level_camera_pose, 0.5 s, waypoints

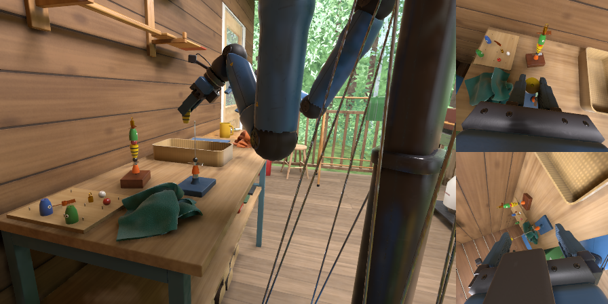R 25 41 1130, -69 62 -38, 47 78 42, 94. L -136 60 817, -69 70 19, 26 0 96, 27. Base. Camera 348, 0 24 97, 100 -2 0
R506510533431562462547578542094 L466515454431570519526500596027 B500500500

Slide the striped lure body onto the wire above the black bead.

L482510461433570522532500595017
